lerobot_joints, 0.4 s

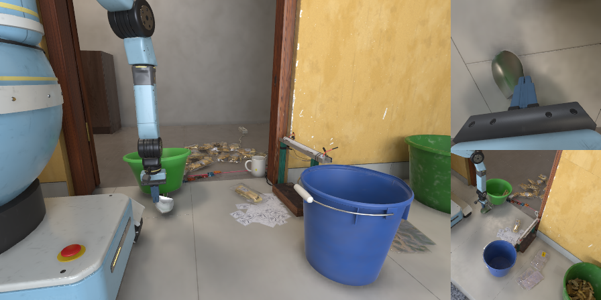R joints -65 118 -2 65 -20 -5 -6, 362 402 61, 1 3 -100, -100 -3 -1, 1. Camera 494 -542 534, 16 95 -28, 99 -17 0
{"j1.pos": -65.2, "j2.pos": 117.9, "j3.pos": -1.9, "j4.pos": 64.9, "j5.pos": -19.6, "j6.pos": -5.0, "j7.pos": -6.1, "grip.pos": 1}

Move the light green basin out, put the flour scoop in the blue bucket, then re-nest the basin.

{"j1.pos": -62.5, "j2.pos": 117.8, "j3.pos": -1.8, "j4.pos": 64.4, "j5.pos": -21.1, "j6.pos": -4.4, "j7.pos": -7.1, "grip.pos": 0}
